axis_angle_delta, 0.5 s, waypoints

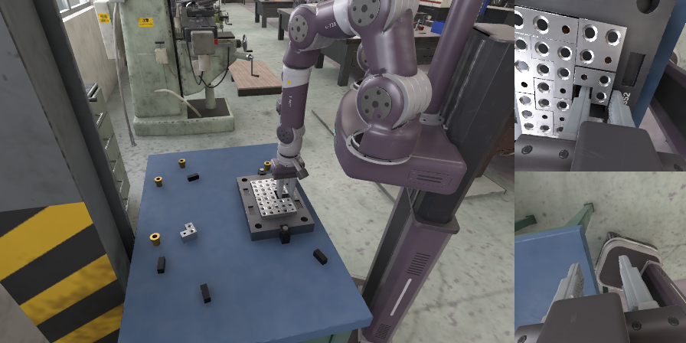R 341 -349 88, 0 0 -100, -88 -47 0, 48. L 270 33 50, 0 0 -100, -88 -47 0, 27. Base. Camera 165 767 649, 22 -79 -58, -96 -28 2

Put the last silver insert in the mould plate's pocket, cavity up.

right position: 0.0 0.0 0.0; rotation: -1.00 -0.01 -0.02 0.1
left position: 1.8 1.9 3.1; rotation: 0.01 -0.03 1.00 1.9; gripper: 5.1
base: 0.0 0.0 0.0
